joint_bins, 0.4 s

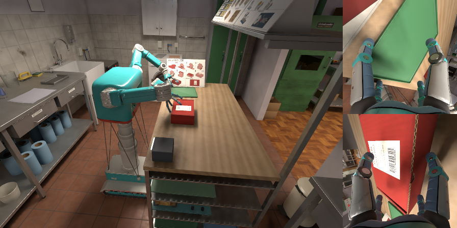R joints 102 22 -83 115 57 -95 -19, 424 17 84, 67 -1 -74, -52 72 -47, 126, tips 0 -73 123, 73 0 123, 0 72 123, -73 0 123. L joints 55 124 -86 115 -20 32 -37, 354 500 48, 51 -43 -74, 86 20 48, 126, tips 0 73 123, 73 0 123, 0 -73 123, -73 0 123. Torso joints 374. Base. Camera 472 -1117 688, -6 85 -52, 100 9 3

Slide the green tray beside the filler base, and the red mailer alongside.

126 133 127 122 126 135 119 255 128 128 128 128 128 128 128 128 128 128 128 128 122 117 143 128 113 121 151 255 128 128 128 128 128 128 128 128 128 128 128 128 128 128 128 128
